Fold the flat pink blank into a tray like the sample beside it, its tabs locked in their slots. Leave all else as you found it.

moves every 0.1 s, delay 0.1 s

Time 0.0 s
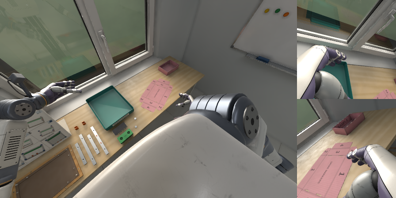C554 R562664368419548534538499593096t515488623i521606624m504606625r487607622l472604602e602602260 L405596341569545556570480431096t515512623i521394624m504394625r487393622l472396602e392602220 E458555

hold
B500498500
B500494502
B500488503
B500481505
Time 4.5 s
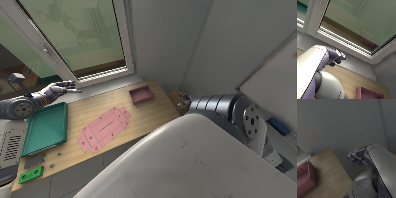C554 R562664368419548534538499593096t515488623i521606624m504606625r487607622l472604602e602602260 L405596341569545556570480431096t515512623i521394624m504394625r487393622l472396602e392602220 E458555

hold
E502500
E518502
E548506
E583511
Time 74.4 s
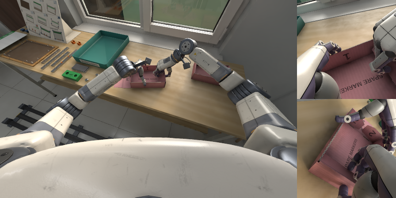C560 R522621364498600500400498499018t517524607i517570608m506544574r490540566l479539560e598583306 L495616364537592507503506400096t517536607i522375611m504371609r488371607l471381591e409601297 E500560

Lr500501500l500499499
R500501501500500501500i501495500m500500501
R501500502500500505500t499500500
R502498502500501509500i500498500 Lr500499500
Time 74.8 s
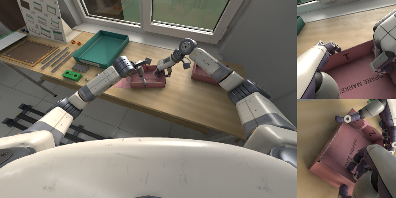C560 R522621364498600500400498499016t517524606i517567608m506544574r490540566l479539560e598583306 L495616364537592507503506400096t517535607i522376611m504372609r488372606l471381590e409601297 E500560

R503497502500501512500t500508498i500495497m500500498r500500498l500500499 Ll500501501
R503497501500500513500t501515495i502489494m500500497r500500497l500500497 Lt498495503r500500501
R503497502499500514500t502513496i502491496m500500497r500500497 Lr500501501
R502497501499500516500t502514495i501493498m500500497r500500497l500500497 Lr500502501
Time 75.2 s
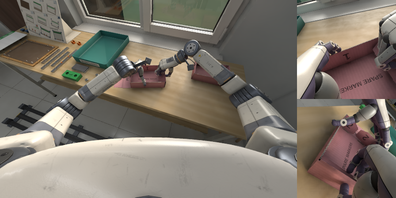C560 R522620364483599500401483499009t517528606i519560604m506544573r490540564l479539558e600586302 L495616364537592507503506400096t516535607i522375611m504371609r488371606l471381591e409601297 E500560

R502499501499500516500t502515494i501495500m500500497r500500497 Lt499495503i500502501
R503501500500500516500t501515494i500494500m500500497r500500497l501501498 Lt500496503
R503503500500500516500t502517492i501492498m500500497r500500497l501501498
R503504500500500516500t502518491i502490496m500500497r500501498l500501498
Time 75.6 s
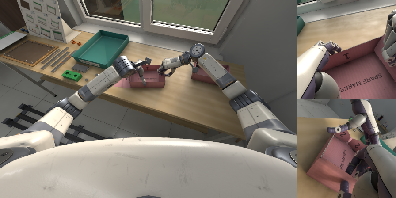C560 R522619364466594500406466499006t518531606i519558606m506546570r490540561l479540555e602590298 L495616364537592507503506400096t516534608i522376611m504371609r488371606l471381591e409601297 E500560

R501504501499500513500i502489494m500500497r500501498l500501498
R501504500499500508500t502515492i502487493
Rt501515492i502486492m500500498r500501498l500501498 Lt500497502
Rt502515492i503485491m500499498
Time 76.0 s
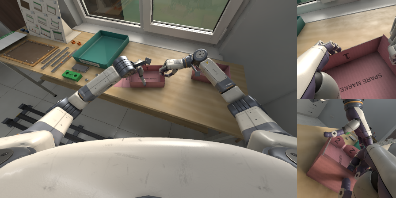C560 R523619364451587500413451500001t518536605i518558607m506546566r490541558l479541553e601595295 L495616364537592507503506400096t516534608i522376611m504371609r488371606l471381591e409601297 E500560

Rt502515491i503484490 Ll499500500
Rt502516491m500499498r499501499
hold
R499504500
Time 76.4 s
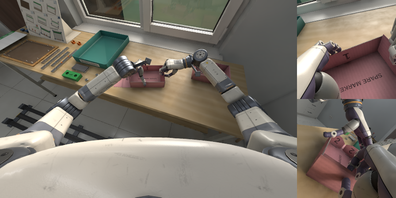C560 R523619364450587500413450500000t518537605i519558608m506545564r490542557l478542551e601595295 L495616364537592507503506400096t517535608i522376611m504371609r488371606l471381590e409601297 E500560

R498508500t502515492r500501499
R498512500
R498515500500499495500t502514493i503485491m500501499e495503501
R497517500500499490500 Lt499498501l501500500
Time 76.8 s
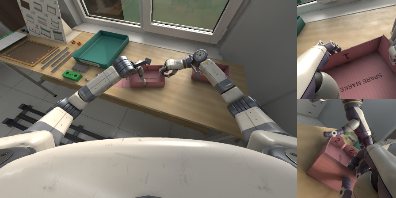C560 R523620365450587500413450500000t518537603i519558607m506545563r490543556l478542551e601595295 L495616365537592507503507400096t517534608i522376611m504371609r488371606l471381590e409601297 E500560

R497518500499499487500t502511496i503486492
R497519500499500487500t501512496
R496520500498500489500
R496520500498500492500 Lt500498502
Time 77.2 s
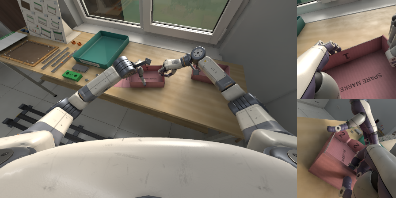C560 R523621365463593501407463499000t518538602i519557606m506547561r490543556l478542551e601593297 L495617365537592507503507400096t516535608i522375611m504371609r487371606l471381590e409601297 E500560

R496520500498499495500
hold
R497520500 Lt500497502i500504503m500502502l500501501
hold
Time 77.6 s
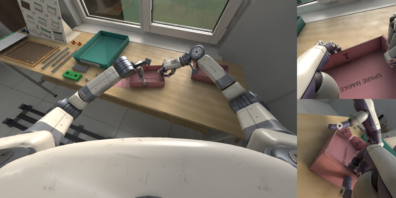C560 R524621365467594502406467499000t518539601i519557606m506547561r490543556l478542551e601592299 L495617365537592508503507400096t517535609i522375611m504371609r487371606l471381590e409601297 E500560

hold
R496520500t501510499
R496521500498500500500t501509500i502488494
Rt501508500i502489494
Lt499498501i499503502r500503502
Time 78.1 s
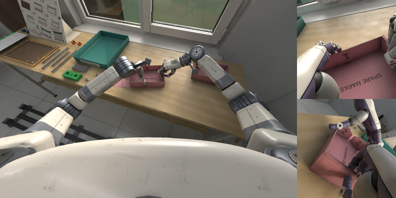C560 R524621365467594502406467499000t518539600i520557606m506547562r490543556l478542551e601592298 L495617365537592508503507400096t517534609i522376612m504371610r487371606l471382591e409602297 E500560

Ri499490495
R497521500t501509498
hold
R497519500t500504499i500495497
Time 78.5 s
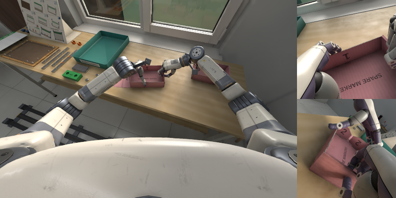C560 R523621365466594502406466499000t518538602i520557606m506547561r490543556l478542551e601592298 L495617365537592508503507400096t516535608i522376612m504371610r487371606l471382591e409602297 E500560

R497516500t499500500i499500500m500500501
R498511500t500498501i499502500
R498505500t500496502i499504500m500500501
R499499500498499496500t499488502i498511500m500500502r500499502l500499501
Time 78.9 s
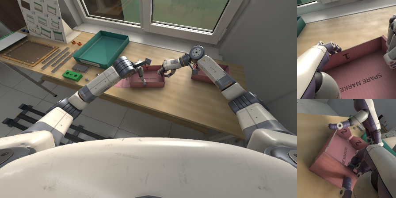C560 R523621365466594502406466499000t518537602i519558607m506547561r490543556l478542551e601592298 L495616365537592508503507400096t516535608i521376612m504371610r487371607l471382591e409601297 E500560

R500494500498499491500t497479507i496522505m500498508r500497503l500500503
R500492500499500489500t498482514i497527517m500498508r500498506l500499504
R500494501t499476519i498531517m500499507r500499504
R500499501500500497500t500471513i500522510m500499506l501498504
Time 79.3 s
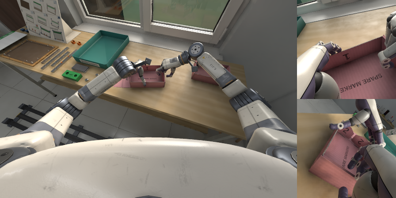C560 R524619364475597500403475499030t516518611i515580615m506545567r490540559l478541554e601589300 L495616364537592508503507400096t517535608i521376612m504372611r487372607l471382591e409601297 E500560

Rm500499505r500500502
Rt499488499i500506499r500500502l501499503 Li500503501m500500499r500503502
Rt499496499r500500502
Rr500500502l500500502
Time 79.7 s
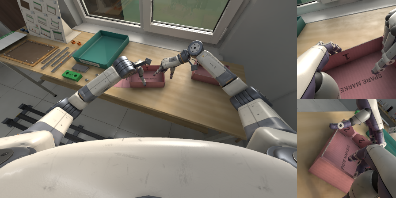C560 R524619364477597500403477499069t515489624i515604624m506544574r490540563l479539558e601588300 L495616364537592508503507400096t516535608i522376612m504372610r487372607l471382591e409601297 E500560

R500500500r500500502
R500500499r500500502
R500500499
hold
hold
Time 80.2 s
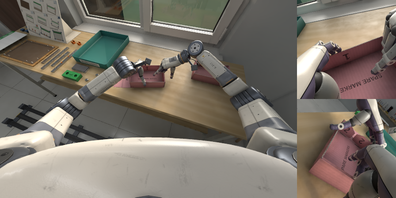C560 R524619364477597500403477499070t515488623i515604624m506544574r490540566l478539560e602588300 L495617364537592508503507400096t517535608i522376611m504372610r487372607l471382591e409601297 E500560

R500493501 Li500502501r501502501
R500484501 L501503501t500499500i500501500r500501500
R500478501 L501491501t500501499i500499499m500499499r500499499l500499499
R500479500 L500479501t500502498i500498498r500498498l499498498
R501486500 L498473501501505501500
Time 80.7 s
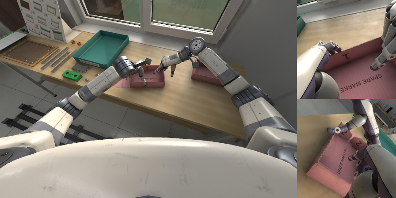C560 R523614364477597500403477499070t515488623i515604624m506544574r490540566l478539560e602586301 L495616364537593507503506400096t516536607i522376611m504372609r487372606l471382591e409601297 E500560

L493478501502510502500t499501499i500496497m500499499r500498498l498495494
L482485503503516503500t499500500r500499499l498495494
L471489506504519503500i499497498l499496495
R499501500 L459493508505520503500t499499500
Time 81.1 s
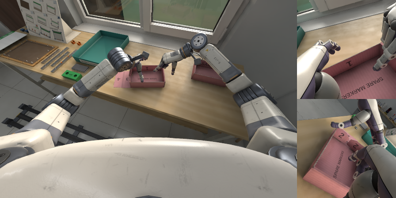C560 R524610364477597500403477499070t515488623i515604624m506544574r490540566l478539560e603584302 L493607365536593505492508401096t516537606i522372608m504370608r487369604l470377586e406596299 E500560

L454495508505519502500
L465497506503513501500
hold
hold
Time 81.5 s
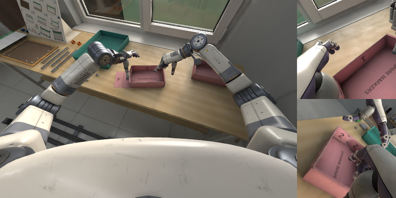C560 R524610364477597500403477499070t515488623i515604624m506544574r490540566l478539560e603584302 L478605367534594503469514406096t515536606i521371607m504370608r487369604l469375583e392590293 E500560

hold
hold
hold
hold
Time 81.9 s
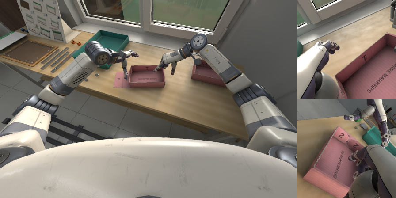C560 R523610364477597500403477499070t515488623i515604624m506544574r490540566l478539560e602584301 L477605367534594502468513406096t515536606i521371607m504370608r487369604l469375583e392589293 E500560

L500500498
L500499497
hold
hold
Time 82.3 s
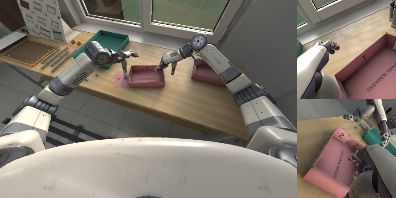C560 R523610364477597500403477499070t515488623i515604624m506544574r490540566l478539560e603584302 L477605367534594502468513406096t515536606i521371607m504370608r487369604l469375583e392590293 E500560

R500500500
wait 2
Lt500499502i499502502m500504502
Lt501493507i497508508m500529508r500517508l500504505
Lt502486512i496515512m501567495r500556508l502531521
Lt500480514i496517512m502574473r502583479l507570513
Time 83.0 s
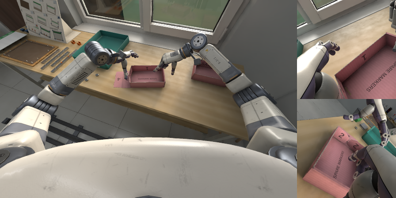C560 R523610363477597500403477499070t515488623i515604624m506544574r490540566l478539560e603584301 L477605367534594502468513406096t515534608i520373610m504379612r487373607l469376585e391589293 E500560

Lt498484510i497516509m502552460r502567459l509578478
Lt500489505r503531457l507550456
Lt500495502m501507489l502516466
Li500502501m500501496l501501489
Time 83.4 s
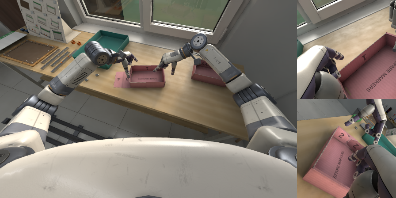C560 R523610364477597500403477499070t515488623i515604624m506544574r490540566l478539560e603584302 L477605366534594502468513406075t515514622i515392623m506455578r489459575l478460574e391589293 E500560

Ll501500498
Lt500498501i500505502r500500499l501499497
R499495500500502499500 L497500500501504501500t500488502i500512502
R497490499499506498500 L493500499502508501500t500488501i500511501l500500498
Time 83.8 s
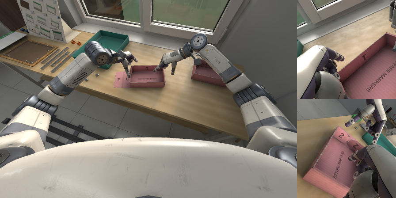C560 R523610364477597500403477499070t515488623i515604624m506544574r490540566l478539560e603584301 L477605367534594502468513406071t515512623i515395624m506457574r490459567l479461562e391589293 E500560

R491489500499510495500 L489500499503511502500t500487501i500512497
R484494500498515493500 L489500499503512501500i499511490
R476497500498517492500 L489500499503513502500i500514483
R471500500498518492500 L489501499503513502500t500500497i501511486
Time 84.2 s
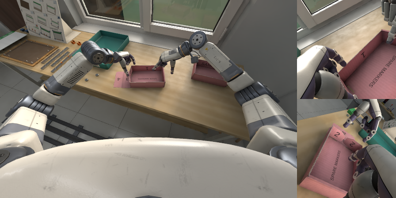C560 R522607364481598500402481508070t515488623i515604624m506544574r490540566l478539560e603582303 L474605366532595501458515410049t515497627i515411624m506456574r490459566l479461560e388588291 E500560

R471499500499518492500 L489501499504513502500t501496492i502510492
R473500500498518492500 L489501500504513501500t500491485i501508498
R479500501499516493500 L489501499503513501500t501489484
R486504501499513494500e477518504 L489501499503513502500t500490489
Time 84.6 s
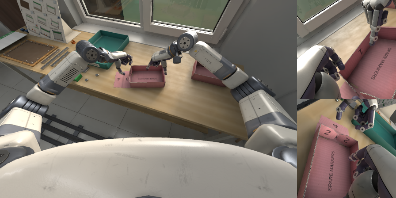C560 R511607364494600501406494534070t515488623i515604624m506544574r490540566l478539560e599580307 L470605366530596500442518421034t516490618i517428608m506456574r490459566l479461560e386586290 E500560

R494515500499509496500e478534494 L489501499503513502500t501490495
R498530499499505498500e484536488 L490501499503513502500t499500500i500503499r500500499
R501538500 L490501499503512501500t500503500i500501500r500501500
R501536500 L490502499503512502500t501497499i500499500
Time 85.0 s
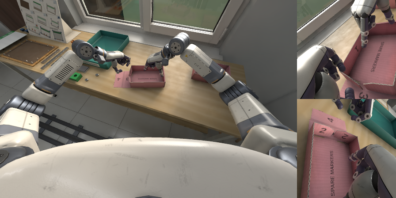C560 R507610364499600500411499546070t515488623i515604624m506544574r490540566l478539560e591588306 L466606365528596499430520431021t516479607i517430608m506457574r490459566l479461560e384584289 E500560

R500530500 L489503499503513502500t501495499
R500524500 L489502499503513502500i500499500
R500519500 L489502499503513502500t500499499i500502499r500499500
R500514500 L490502499503513502500t500494498i501507498m500500498r500499498l500500498
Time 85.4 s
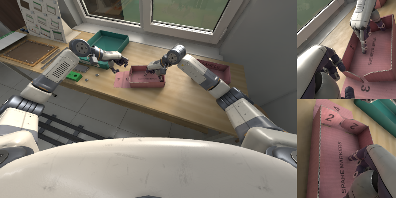C560 R508623364500600500411500546070t515488623i515604624m506544574r490540566l478539560e591593303 L462607365525597499419520444020t517478607i517430607m506457574r490460566l479461560e384584289 E500560

R501515499 L490504500503513502500t500501500i500501500m500500501r500499500l500500499
Rt501502501i501503499 L490506501502513502500t500500501i499498501m500500501l500500501
L490508501502512502500i499496501r500500501l500500501
Rt502503501 L489509501503512501500
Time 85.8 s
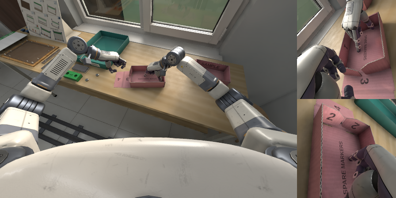C560 R507625365499600501411499546073t514486622i514603624m506544574r490540566l478539560e591594303 L458607365523597499411521460016t517475606i517433607m506457574r490459566l479461559e385584290 E500560

Ri502504498 L489511500503513501500
Rt502504501 L489513500503513502500
Ri502505498 L489514501502513502500
L489515501503512502500
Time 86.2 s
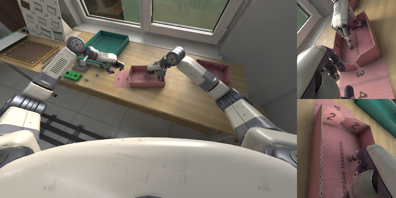C560 R507625365499600501411499546072t514486622i515603624m506544574r490540566l478539560e591594303 L453611364521598500405520478018t517476607i517430607m506457574r490459566l478461560e386584291 E500560

Rt502504502 L489515501503513502500
Ri502506498 L490516500503513502500
L492513501502510502500
Rt503505501i502506497
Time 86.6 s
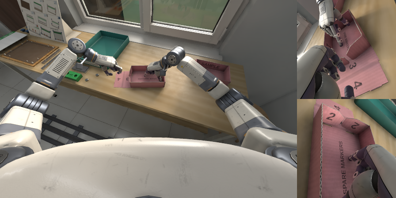C560 R507625365499600501411499546072t514487622i515604624m506544574r490540566l478539560e591594303 L449616364518598501402518493018t517476607i517430607m506457574r490459566l478461560e387585292 E500560

hold
Ri501506498
Rt503506502
hold
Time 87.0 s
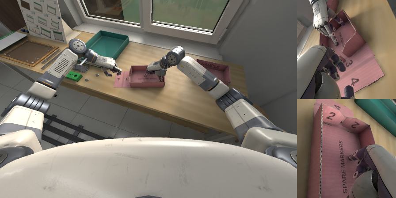C560 R507625365500600501411500546073t515487622i515605624m506544574r490540566l478539560e590594304 L448618364517599501401517499018t517476607i517430607m506457574r490459566l478461560e387585293 E500560

hold
Rt503506502 L500501503
L499502504
Le499497502
Rt503507502
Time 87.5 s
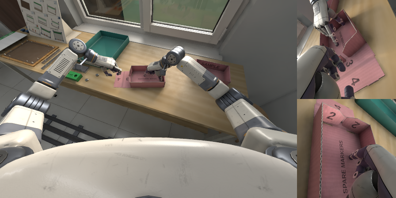C560 R507625365500600501411500546073t515487622i515607623m506544574r490540566l478539560e590594304 L448618364517599501401517499018t517476607i517430607m506457574r490459566l478461560e388585293 E500560

hold
Ri501503499
L500504501499500501500
L497516500499499504500
Rt503508502 L495527500499499507500
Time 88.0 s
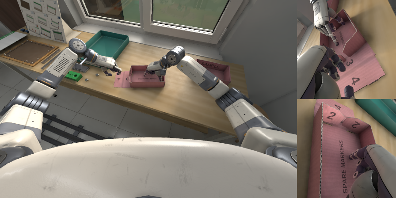C560 R507625365500600501411500546073t515487622i515607623m506544574r490540566l478539560e590594304 L448618365517599501401517499018t517476607i517430607m506457574r490459566l478461560e387584293 E500560

Ri501502499 L496529500
L500521501500500503500
L503514501
L505509502
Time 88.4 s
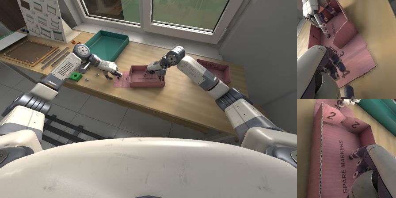C560 R507625365500600501411500546074t515487622i515607623m506544574r490540566l478539560e590594304 L446627364510599501401510498018t517476607i517430607m506457574r490459566l478461560e388586292 E500560

Rt503507502i500500501 L510506502
Rt503506501 L515505502
R500514500 L513504502
Rt503505501i501500500 L508503502
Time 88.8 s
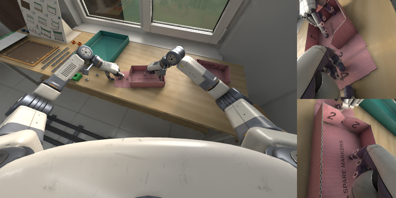C560 R508625365501600501411500546073t515487622i515607623m506544574r490540566l478539560e590594304 L449628364510600501400510498017t517476606i517430607m506457574r490459566l478461560e389587293 E500560

Ri501499501 L505502501t500499500
L505500501t500498500
Rt503505501 L505498501
L505497501t500497499
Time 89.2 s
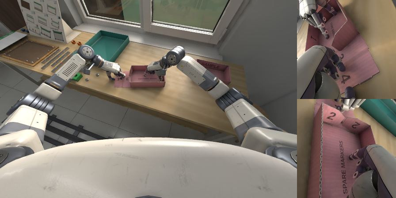C560 R508625365500600501411500546074t515486622i515606623m506544574r490540566l478539560e591594304 L450627364509600501400509498020t517478607i517430607m506457574r490459566l478461560e390587294 E500560

L505495501t500496498
Rt503506501 L505493501t500495497
L506492502500500497500t501494497
Rt503506501i501499501 L508491502500500495500t501493497
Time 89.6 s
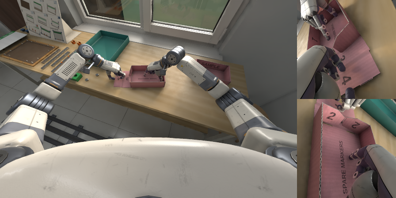C560 R508625365500600501411500546074t515486622i515607623m506544574r490540566l478539560e591594304 L451626364509600501400509498021t517479608i517430607m506457574r490459566l478461560e390587294 E500560

Ri501498501 L509491501500500494500t501492497
L510490501500501494500
L513490501500501493500t500491496
L515490501499501493500t500490497
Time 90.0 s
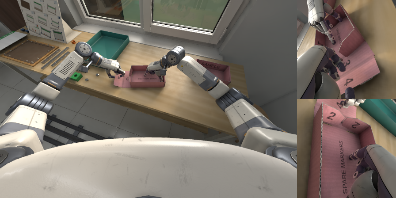C560 R508625365500600501411500546074t515486621i515606624m506544574r490540566l478539560e591594304 L452622364515599501401515498021t517479607i517430607m506457574r490459566l478461560e390587294 E500560

L516493501499500494500t500491497
L512496501499500495500t500492498
Ri501498501 L496498501t501495500
L480502501t501499502
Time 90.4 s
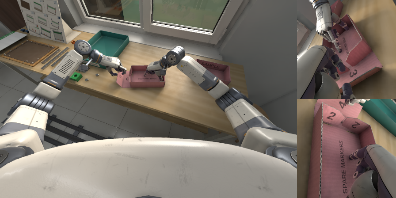C560 R507625365500600501411500546074t515486621i515606623m506544574r490540566l478539560e590594304 L456617364522597501403522498013t516471602i517430607m506457574r490459566l478461560e390587294 E500560

L473511501t501503504e491497492
Ri501497501 L479521501t500506503e494501493
L491526502500500499500e500506495
L501524502500500498500t499504501e504509498
